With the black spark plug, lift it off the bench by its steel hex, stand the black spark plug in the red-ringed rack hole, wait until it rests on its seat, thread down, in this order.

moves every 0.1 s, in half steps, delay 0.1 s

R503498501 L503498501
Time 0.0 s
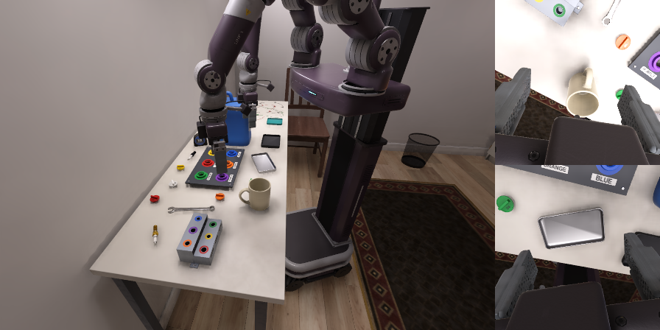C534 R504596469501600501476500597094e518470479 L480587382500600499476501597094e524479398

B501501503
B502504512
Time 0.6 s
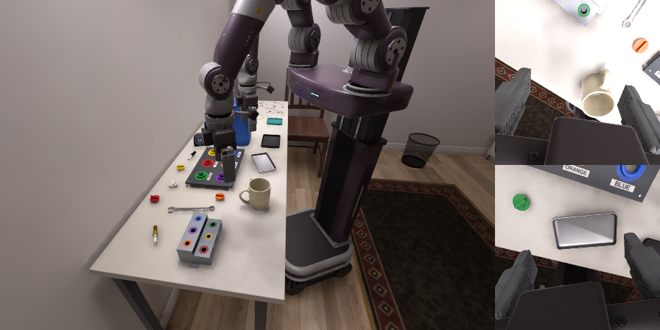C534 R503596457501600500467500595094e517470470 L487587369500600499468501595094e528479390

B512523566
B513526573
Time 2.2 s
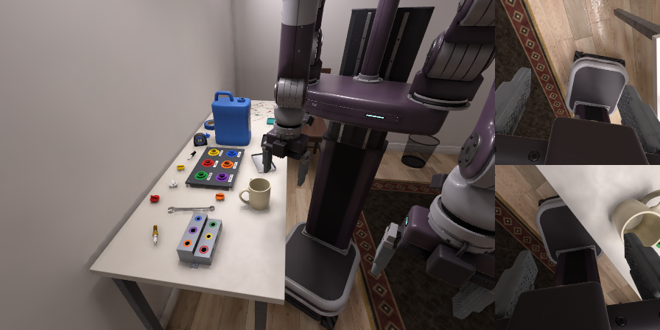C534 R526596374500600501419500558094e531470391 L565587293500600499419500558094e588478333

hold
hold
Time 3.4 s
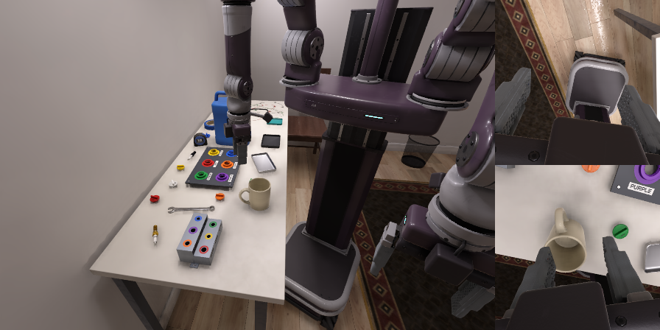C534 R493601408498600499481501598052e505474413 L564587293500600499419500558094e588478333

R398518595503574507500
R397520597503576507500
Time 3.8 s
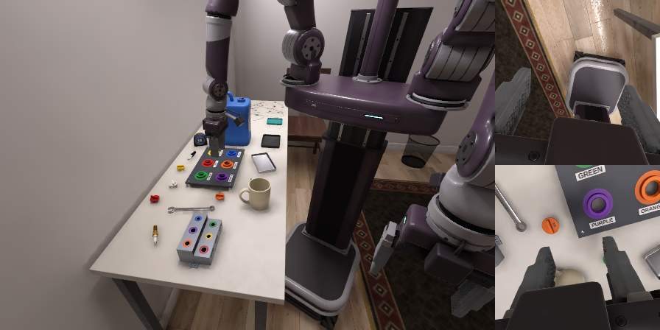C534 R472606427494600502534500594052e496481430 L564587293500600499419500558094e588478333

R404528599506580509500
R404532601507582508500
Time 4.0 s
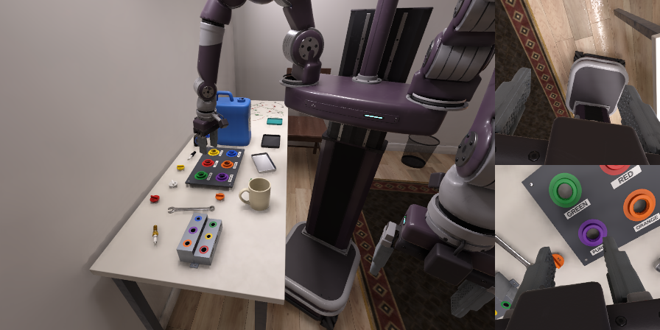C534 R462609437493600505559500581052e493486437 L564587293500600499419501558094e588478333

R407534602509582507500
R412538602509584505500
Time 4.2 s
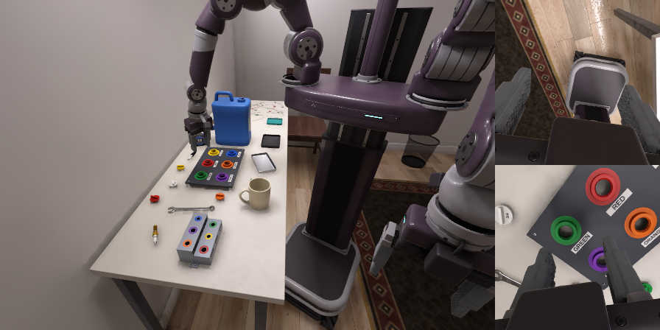C534 R452613448494599509580499560052e489492442 L564587293500600499419501558094e588478333

R417542600509584505500
R422548600510584504500
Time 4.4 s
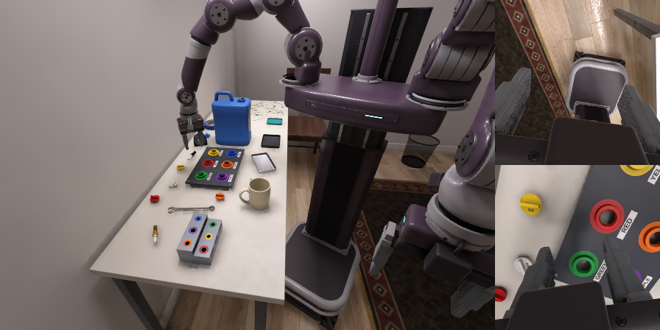C534 R443618458497599513595499533052e484500447 L564587293500600499419501558094e588478333

R435554595510580504500
R449558589510574503500
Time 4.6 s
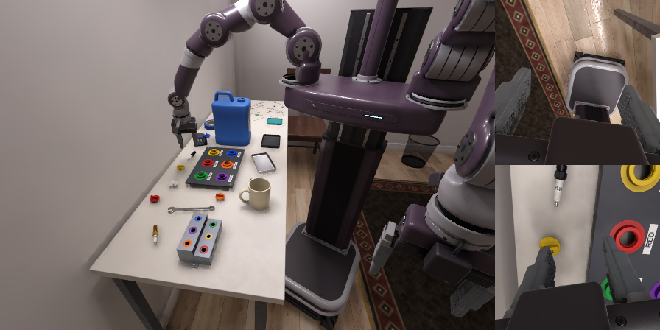C534 R435623469501599517600498503052e480510452 L564587293500600499419501558094e588478333

R471552568508548503500
R489540543503522503500
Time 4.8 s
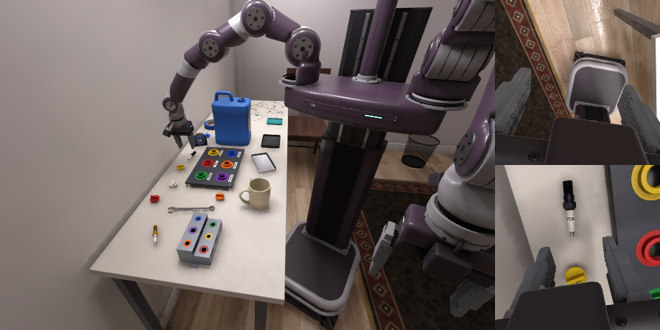C534 R430630477506598519598498478052e476521457 L564587293500600499419501558094e588478333

R497518520
R501504508503502503500
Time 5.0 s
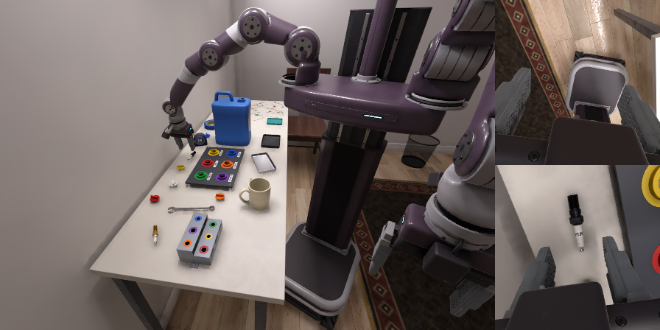C534 R429634481507598519596499473052e475528459 L564587293500600499419501558094e588478333

hold
hold
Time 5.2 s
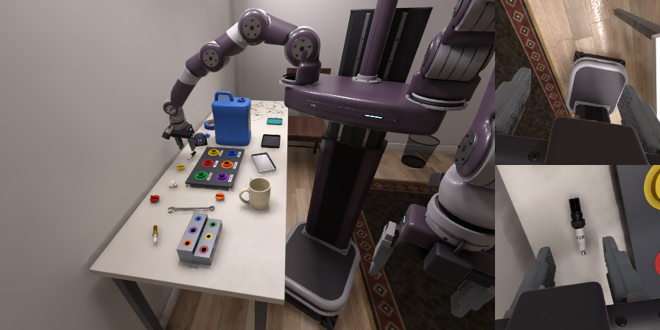C534 R429634481506598520596500473052e475529460 L564587293500600499419501558094e588478333

hold
hold
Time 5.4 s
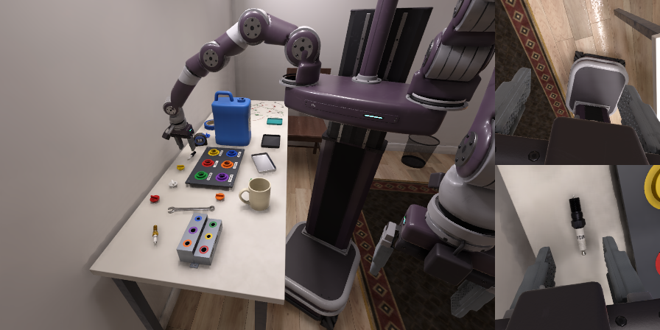C534 R429634481506598520596500473052e475529459 L564587293500600499419501558094e588478333

R504496500
R504494500
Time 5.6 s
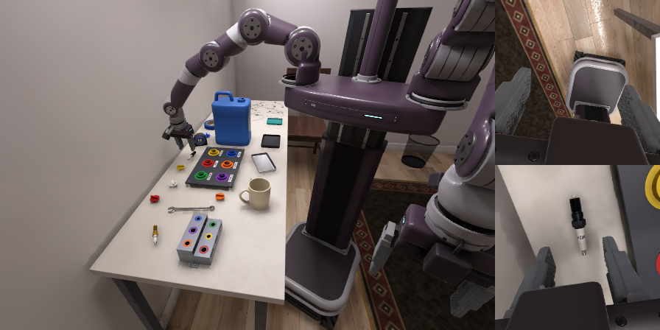C534 R429634481506598520596500473052e475529459 L564587293500600499419501558094e588478333

hold
hold
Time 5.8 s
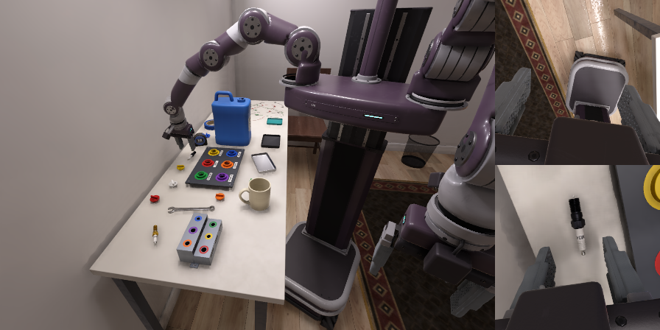C534 R430634481506598520596500473052e475529459 L564587293500600499419501558094e588478333

hold
R503510503
R507524506
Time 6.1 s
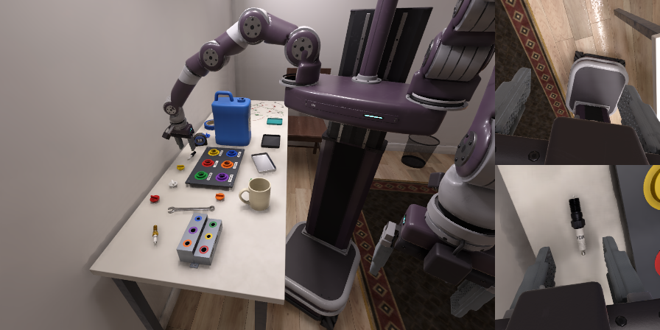C534 R430634481506598520596500473052e475529459 L564587293500600499419501558094e588478333

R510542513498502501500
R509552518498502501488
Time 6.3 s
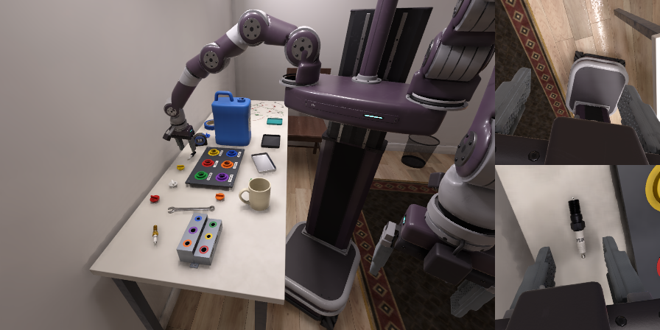C534 R430636482506598520596500473052e475531460 L564587293500600499419501558094e588478333

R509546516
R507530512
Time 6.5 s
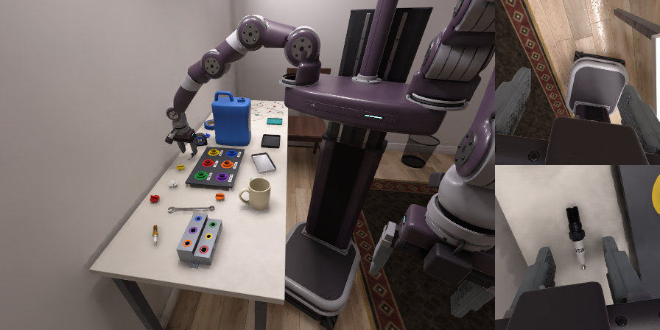C534 R431642483506598519596499472052e476537461 L564587293500600499419501558094e588478333

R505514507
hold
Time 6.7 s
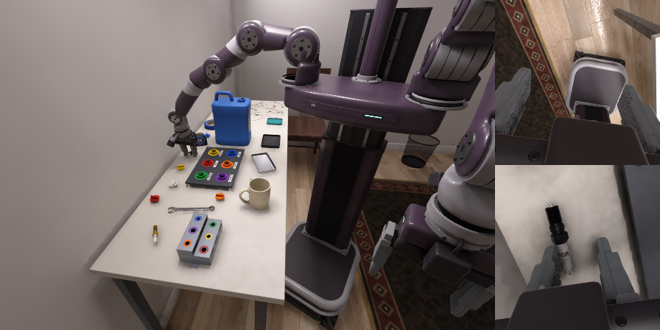C534 R431646485506598519596499472040e476541462 L564587293500600499419501558094e588478333

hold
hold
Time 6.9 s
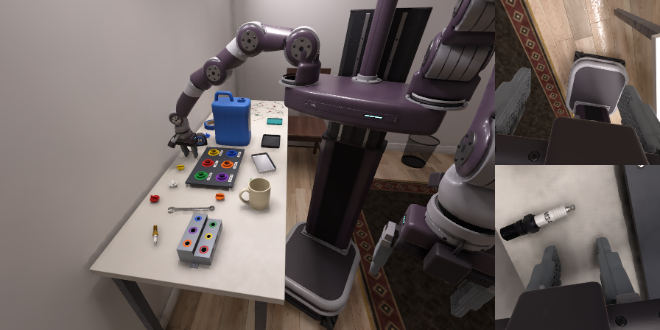C534 R431647485506598519596500472040e476541462 L564587293500600499419501558094e588478333

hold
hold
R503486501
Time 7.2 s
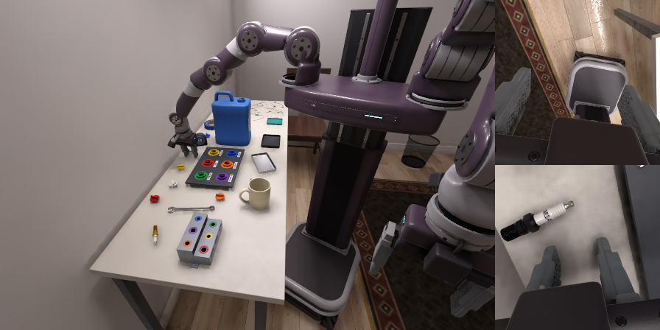C534 R431647485506598520596500472040e476541462 L564587293500600499419501558094e588478333

R501474504500496500507
R500468506500482500500
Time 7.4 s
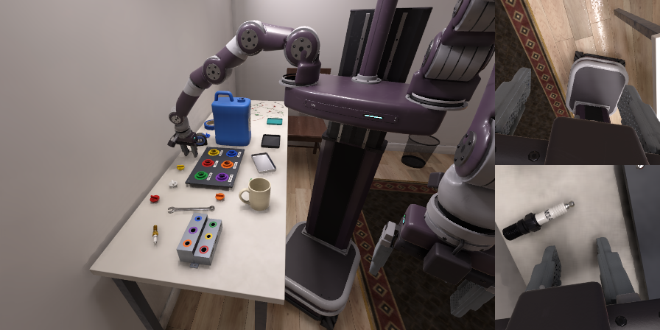C534 R431645485506598520596500472041e476540462 L564587293500600499419501558094e588478333

R499468509502468499500
R498472512502456499500
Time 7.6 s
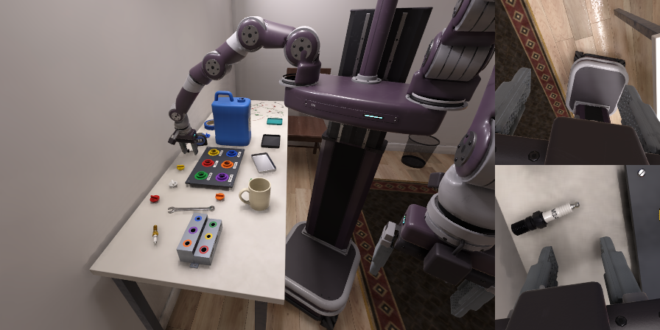C534 R431642486504598520598500481047e476537462 L564587293500600499419501558094e588478333

R497478514502450499500
R497482514502448499500
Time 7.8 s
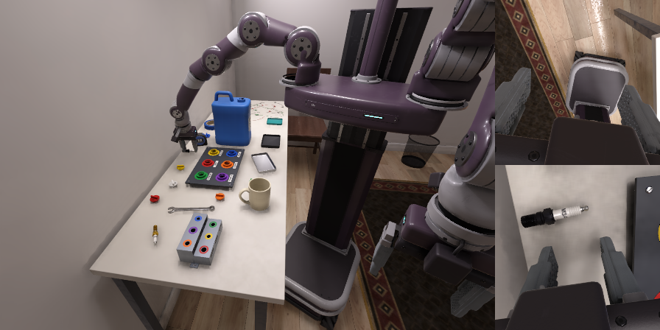C534 R430639487501598521600500498047e476533463 L564587293500600499419501558094e588478333

R497486514503448501500
R496488512503448501500
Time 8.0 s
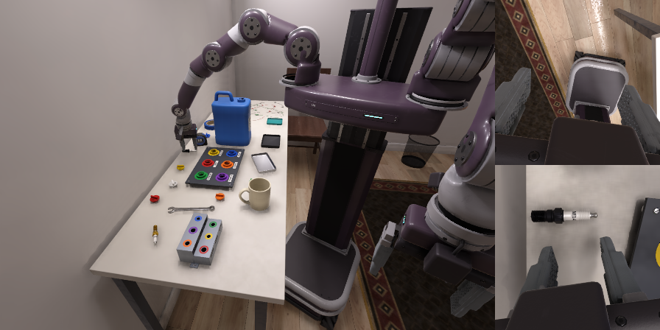C534 R430638489497598521599500517047e477530464 L564587293500600499419501558094e588478333

R498490512502448499500
R496492512502448499500
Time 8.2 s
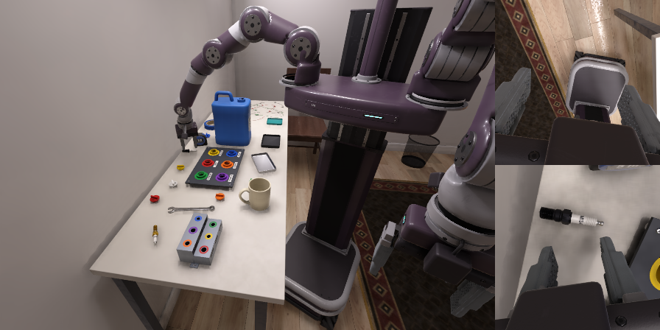C534 R429637490492597521593500536047e477528465 L564587293500600499419501558094e588478333

R496494512503448501500
R496494512501448502500
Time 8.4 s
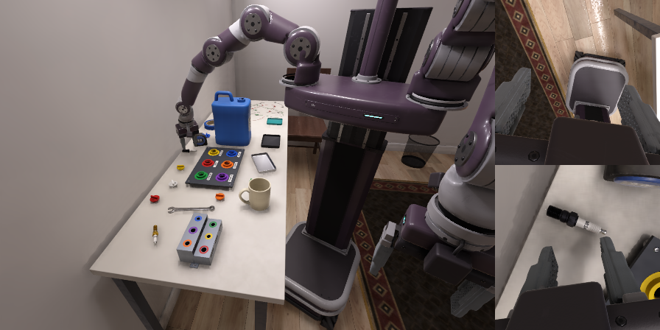C534 R429637491488597520585499553047e478526466 L564587293500600499419501558094e588478333

R498496512501448502500
R498500512501448502500
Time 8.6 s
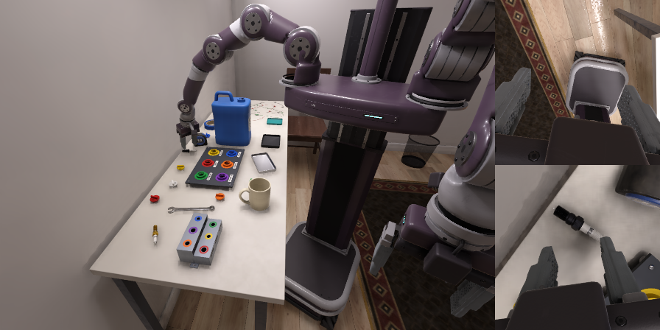C534 R428636492484597517573500568047e478525468 L564587293500600499419501558094e588478333

R497500510501448502500
R498502512503448501500
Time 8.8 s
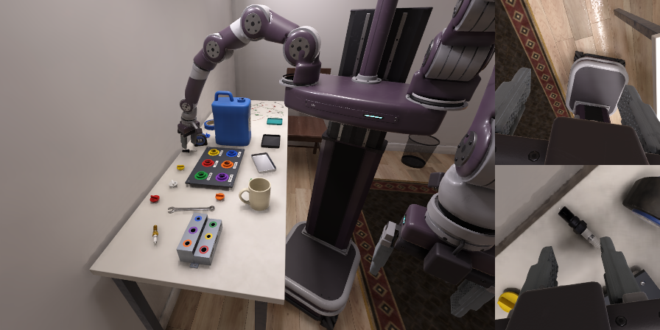C534 R428637493480597514559500581047e478524470 L564587293500600499419501558094e588478333

R498504512503448501500
R498508512501448502500
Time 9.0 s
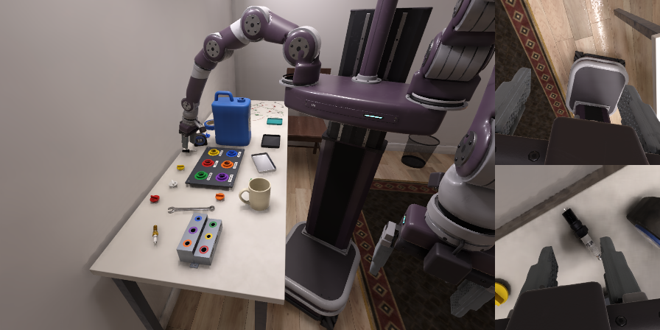C534 R427637494478597511542500591047e478524472 L564587293500600499419501558094e588478333

R497512510501448502500
R500522511501454502500
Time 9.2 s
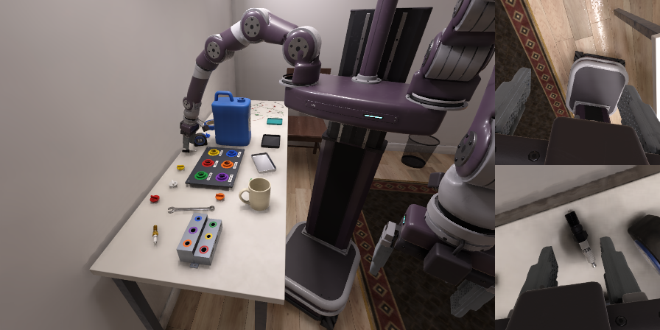C534 R427638496476597506525500597047e478525475 L564587293500600499419501558094e588478333

R500528511501464502500
R499530509501480502500
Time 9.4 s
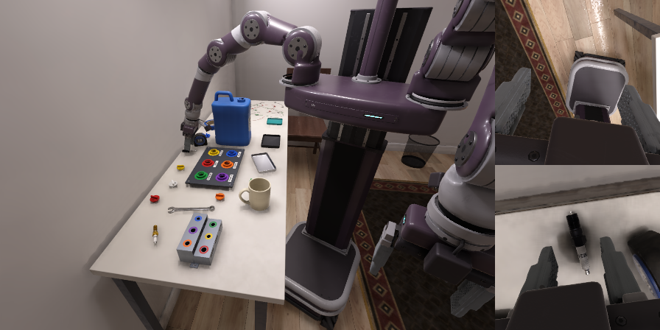C534 R426640496475597503512500599047e479529477 L564587293500600499419501558094e588478333

R500526506
R503516501500498500500
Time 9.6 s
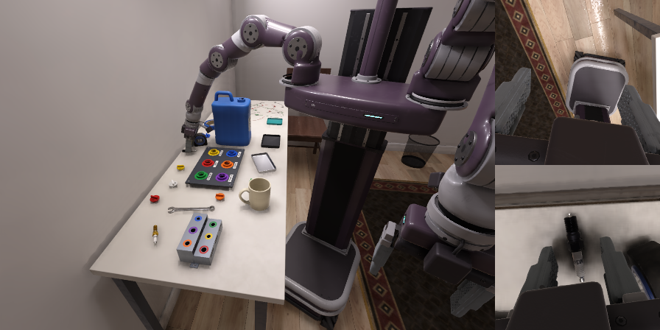C534 R426645497474597501503500600047e480534478 L564587293500600499419501558094e588478333

hold
hold
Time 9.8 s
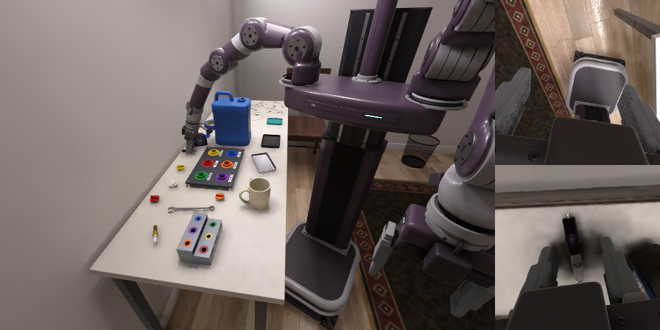C534 R426646498475597501503500600047e481536478 L564587293500600499419501558094e588478333

hold
R497502499499502503500
R494506496499502503483
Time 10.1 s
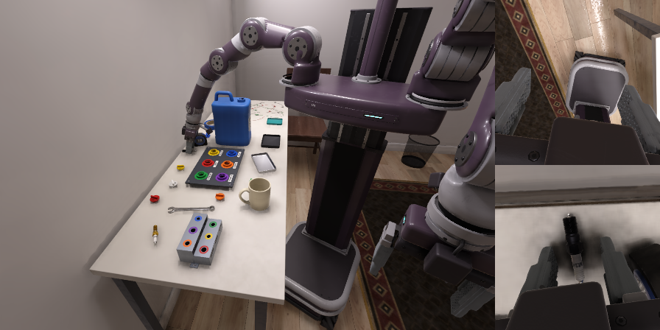C534 R426646497474597501503500600047e481536478 L564587293500600499419501558094e588478333

R497506497
R499502498
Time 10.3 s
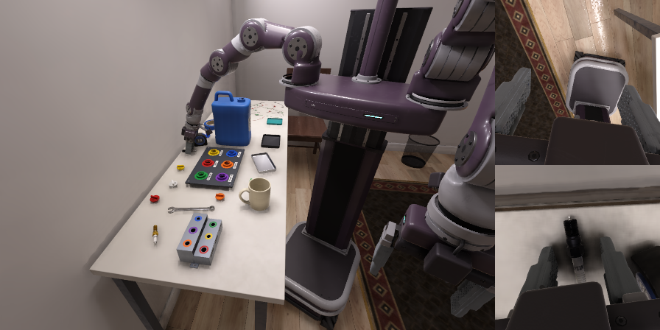C534 R425647497474596501503500600042e481537477 L564587293500600499419501558094e588478333

hold
R501498502500500500470
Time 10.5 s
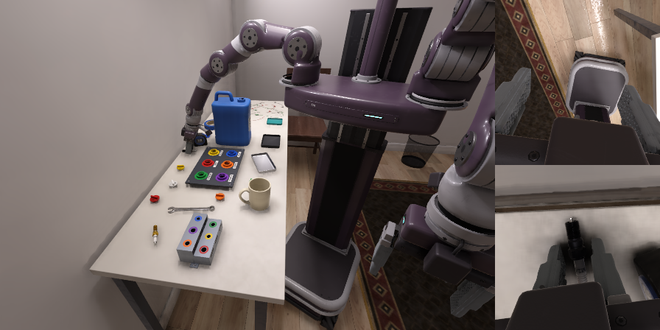C534 R425648497474596501503500600030e480538477 L564587293500600499419501558094e588478333

hold
hold
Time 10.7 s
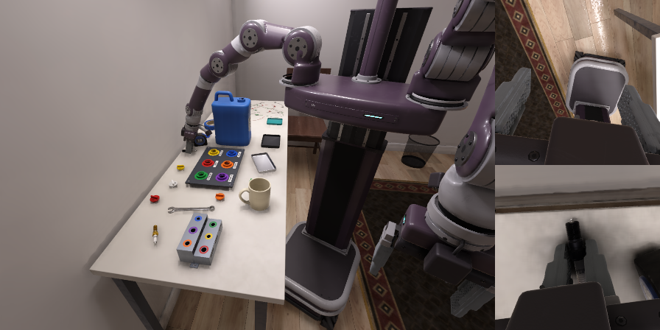C534 R425648497474596501503500600017e480538477 L564587293500600499419501558094e588478333

hold
R504496499
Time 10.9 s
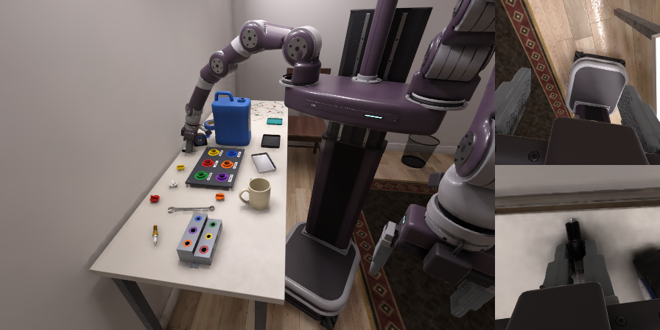C534 R425648497474596501504500600017e480538477 L564587293500600499419501558094e588478333

R504482499
R505466496
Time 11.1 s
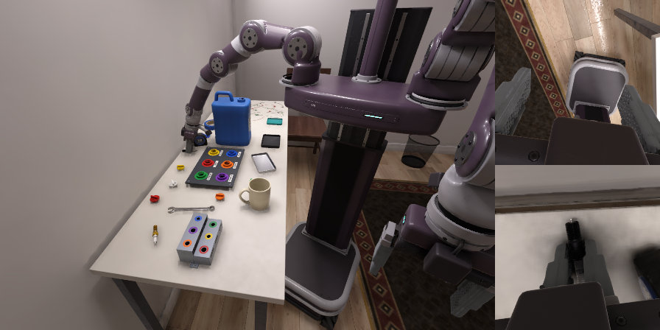C534 R425647497474597501504500600017e480538477 L564587293500600499419501558094e588478333

R506450478503504501500
R507442452504506505500
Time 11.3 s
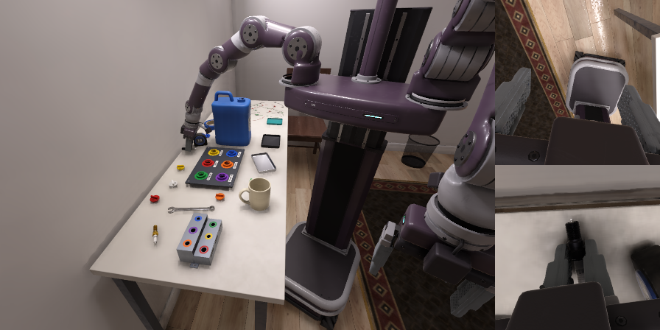C534 R425643496473596501504500600017e480534477 L564587293500600499419501558094e588478333

R500440420504510511500
R498446393501512514500
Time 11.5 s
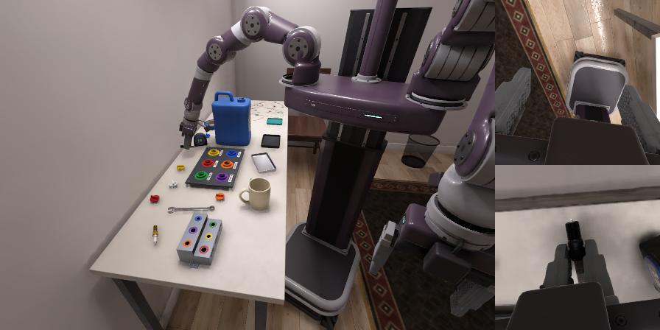C534 R425637490471596504507498600017e480526474 L564587293500600499419501558094e588478333

R497454379499514518500
R497462374493514520500
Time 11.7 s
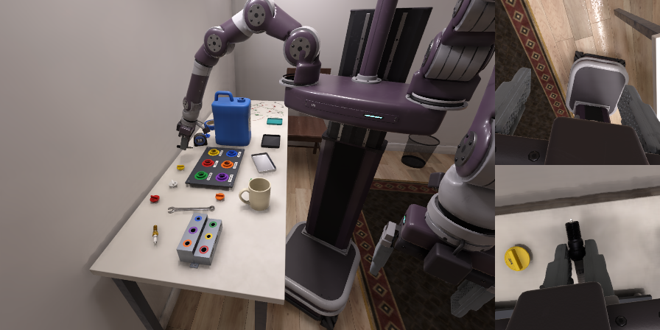C534 R425632478465594507512497599017e480519467 L564587293500600499419501558094e588479333

R498470371487514522500
R502474374483514522500
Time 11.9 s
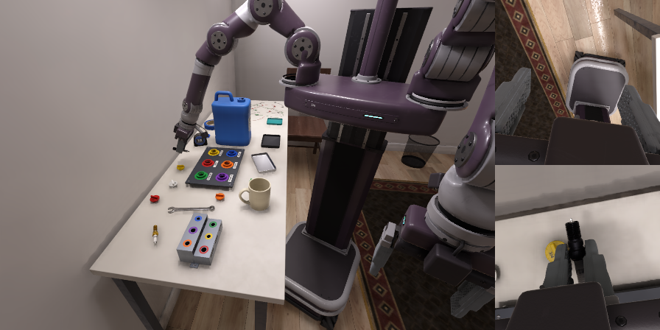C534 R424628465459591507517501598017e483517457 L564587293500600499419501558094e588478333

R501480400483512517500
R501486433486508512500
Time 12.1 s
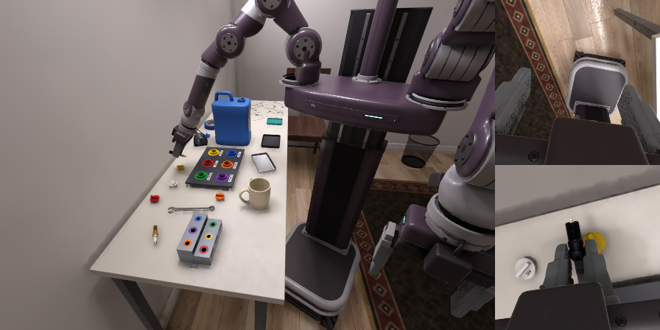C534 R425626452452588504522508597017e490518450 L564587293500600499419501558094e588478333

R500490451488506509500
R500490452488506509500
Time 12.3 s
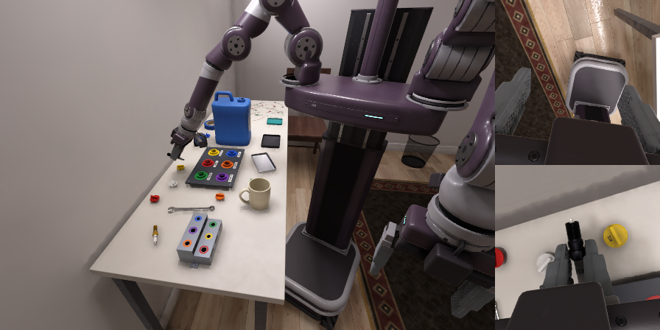C534 R424625447449586502525513596017e495519446 L564587293500600499419501558094e588478333

R503490454490506508500e518506480
R502488435485508510500e512500476
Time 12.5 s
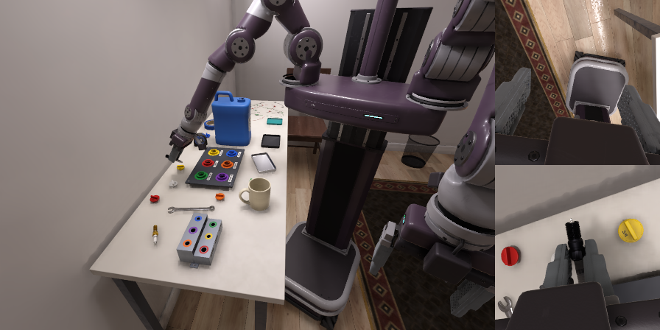C534 R424624442447585500527517595017e498520444 L564587293500600499419501558094e588478333

R503484400472512516500e495488461 Le499502498
R507484377461516516500e489484451 Le500504500
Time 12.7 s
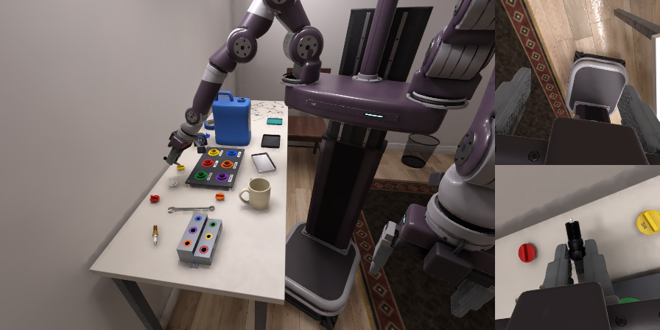C534 R424623434443582497529523593017e499520441 L564587293500600499419501558094e588478333

R510482364456518513500e486484443 Le502502499
R515484369452520510500e484490439 Le498502501
